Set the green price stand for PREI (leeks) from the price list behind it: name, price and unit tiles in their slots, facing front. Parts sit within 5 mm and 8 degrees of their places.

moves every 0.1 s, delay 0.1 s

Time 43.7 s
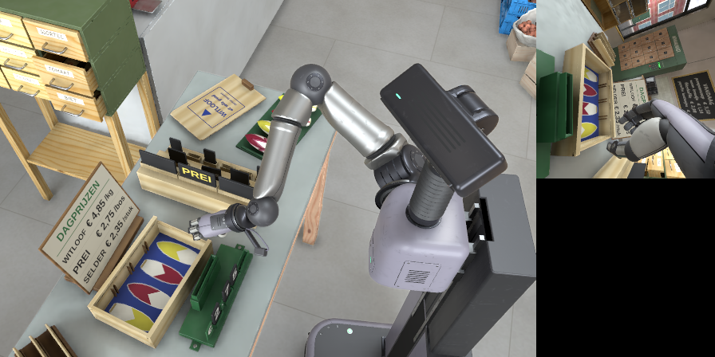C553 R460773410472590533406480474030t513518605i518561606m503560605r489561602e522697457

R476498549499479509500e535523551
R482499551499479508500
R487499552499478507500
R493500554500478506500
R499500555500477505500
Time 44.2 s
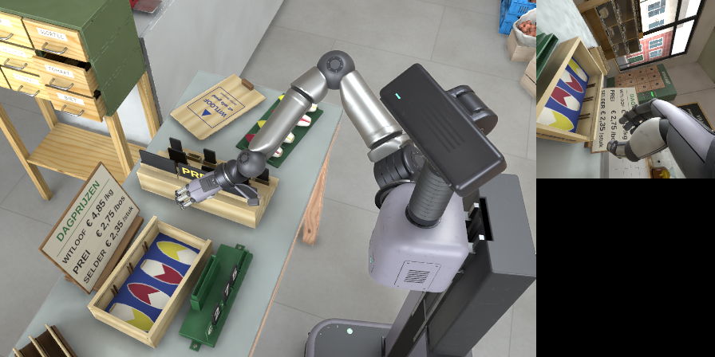C553 R450772433452586518423468444030t513518605i518561606m503560605r489561602e538706479

R506500556500477503500
R511499556500477501500
R517500555500477500500
R520501553499477499500e514504506
R521508546499477498500e503509504
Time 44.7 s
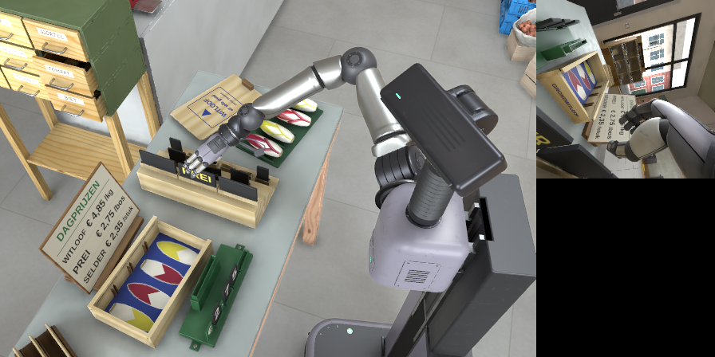C553 R454773459445584499449466421030t513518605i518561606m503560605r489561602e553711488

R518515536499478498500
R513522523499482498500
R507523512499487499500
R503519504499493500500
R501513500
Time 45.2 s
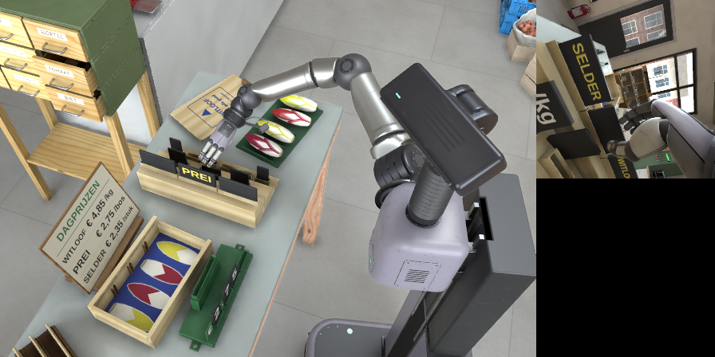C553 R460781472450585482473465410030t513518605i518561606m503560605r489561602e551717489

R501506499500499500500
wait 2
R500500498
hold
R500501498501500499500t500506500i500495500m500496500r500496500
R501506498504498498500i500494500m500495500r500495500
